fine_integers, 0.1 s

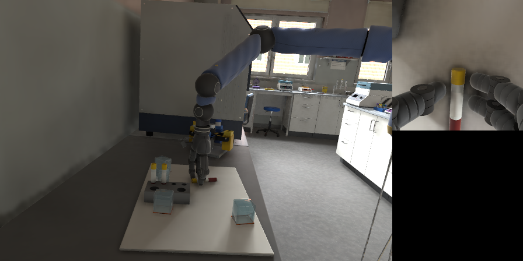R 839 -221 31, 0 0 -100, 26 -97 0, 28, tips 0 -26 177, 15 24 178, -15 25 178. Base. Camera 922 786 463, -6 -97 -24, -100 4 7
83852,-22075,3082,-31143,-4125,-23,2802,0,-2604,17652,1517,2446,17814,-1517,2451,17783,0,0,0

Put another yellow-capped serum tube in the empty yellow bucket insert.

83855,-22072,3045,-31143,-4116,-34,2635,0,-2360,17651,1517,2203,17811,-1517,2258,17780,3,-2,2
